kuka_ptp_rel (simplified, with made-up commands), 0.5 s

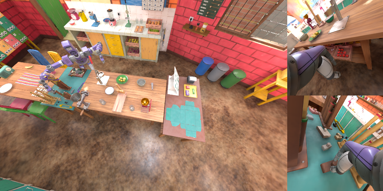R joints -27 93 60 55 118 -58 -44, 474 -661 796, 0 0 -100, 100 7 0, 10, tips 15 29 125, 15 65 125, 6 43 74, -10 40 66. L joints 122 109 -70 137 85 -66 30, 391 367 871, 0 0 -100, -100 2 0, 14, tips 15 -26 125, 15 -67 125, 6 -43 75, -10 -40 66. Torso joints 232. Base. Camera 2115 253 2298, -39 24 -89, 54 84 -1

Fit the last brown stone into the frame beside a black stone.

R: GRIP(0.0)
R: SET_thumb({thumb_x 1.0, thumb_y 12.0, thumb_z -3.6})
R: SET_index({index_x 1.5, index_y -11.8, index_z -3.2})
R: SET_middle({middle_x 0.1, middle_y 0.0, middle_z -2.6})
R: SET_ring({ring_x 0.0, ring_y 0.0, ring_z -1.9})
L: GRIP(14.6)
